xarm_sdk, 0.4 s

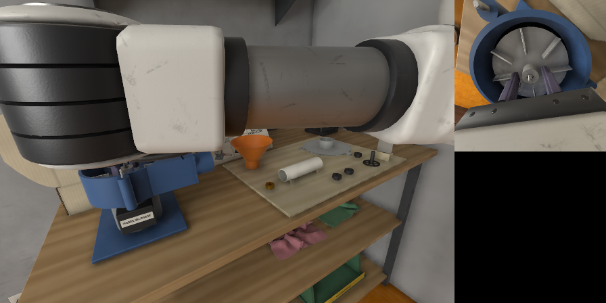R 718 349 162, -1 0 -100, 71 -71 0, 45. Base. Camera 186 326 362, 84 -40 -36, -46 -88 -9
arm.set_servo_cartesian([717.9, 349.1, 162.0, -179.7, 0.5, 45.1])
arm.set_gripper_position(351)
base.move(0.0, 0.0, 0.0)

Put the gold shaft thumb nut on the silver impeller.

arm.set_servo_cartesian([713.5, 328.0, 218.8, -179.7, 0.5, 44.8])
arm.set_gripper_position(316)
base.move(-0.1, -0.1, 0.0)
